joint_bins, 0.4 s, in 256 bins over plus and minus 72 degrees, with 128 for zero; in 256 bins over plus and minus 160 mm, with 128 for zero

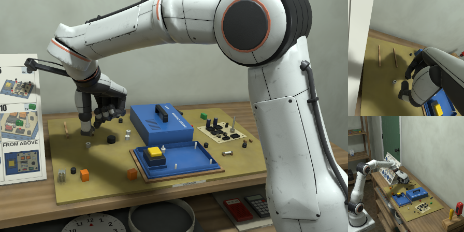R joints -20 19 93 -59 70 64, 680 102 879, -2 -1 -100, 70 -72 -1, 6, tips 24 47 154, 25 87 157, 9 61 105, -14 57 94, -30 56 84. Torso joints 346. Base. Camera -108 389 1310, 75 -52 -41, -53 -84 9

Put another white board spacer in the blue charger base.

128 129 132 130 117 128 11 128 128 128 128 128 128 128 128 128 128 128 128 128 128 128 128 128 128 128
